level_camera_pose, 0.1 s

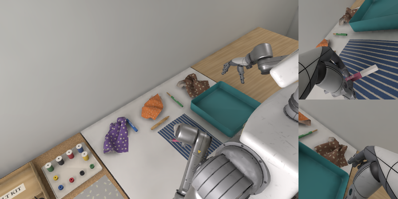R 436 809 985, 0 100 0, -62 0 79, 104, tips 9 -10 133, 25 112 135, 7 113 135, -11 113 131. L 121 938 651, 1 100 0, 8 0 -100, 1, tips 18 -39 122, 19 -63 123, 7 -48 70, -11 -46 62. Base. Camera 1783, -4 70 71, 100 5 0
R609702496500600500438500579104t500500500i500500500m500500500r500500500 L530734413501600500508500400001t500500500i500500500m500500500r500500500 B500500500

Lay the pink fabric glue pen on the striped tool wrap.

L534735414500600500523500403000t500497499i500502499
